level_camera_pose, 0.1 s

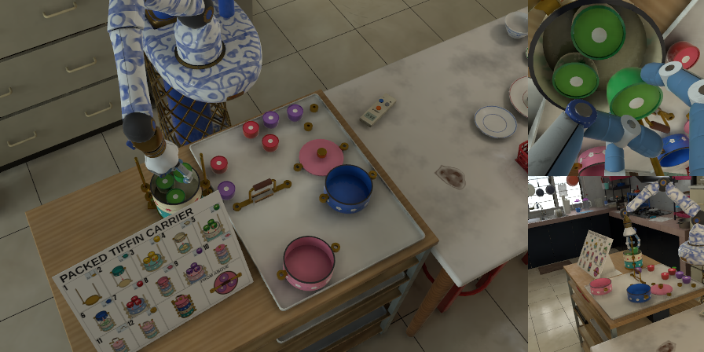R -247 1266 836, 18 98 12, 81 -22 54, 49, tips 0 29 102, 30 16 148, -30 15 147. Base. Camera 1419, -1 84 55, 100 1 0
R438817459518598512581478554049t500500500i500500500m500500500 B500500500

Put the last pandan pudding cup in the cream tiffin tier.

R439819459518598512581478554034t500500499i483496495m518498495
